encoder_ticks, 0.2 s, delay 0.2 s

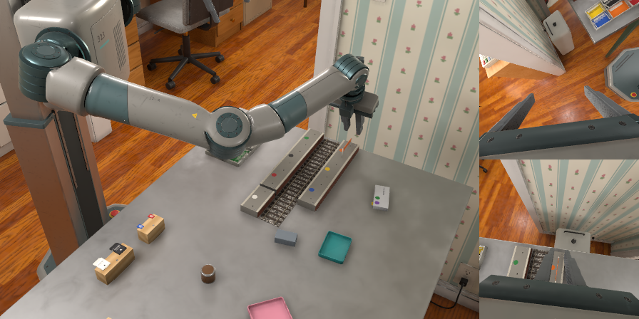R joints 73 5 -58 57 -110 81 -25, 793 61 85, 16 41 -90, 93 -37 -1, 26. L joints 89 104 -63 141 -84 89 -4, 361 486 236, 38 1 -92, -62 -74 -27, 128. Torso joints 662. Base. Camera 670 -1129 900, -13 77 -63, 99 17 0
2882,2108,1390,2695,795,2965,1766,26,3062,3232,1333,3653,1094,3061,2002,128,662,0,0,2048

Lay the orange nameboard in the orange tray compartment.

2881,2108,1389,2694,793,2962,1764,26,3062,3232,1333,3653,1094,3061,2002,128,662,0,0,2048
